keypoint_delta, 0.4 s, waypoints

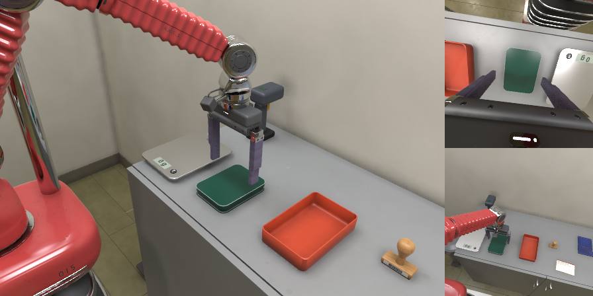R 27 509 731, 0 100 -1, -65 1 76, 128. Camera 591, 0 53 85, 100 0 0

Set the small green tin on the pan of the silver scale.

R495548504499501500497499498
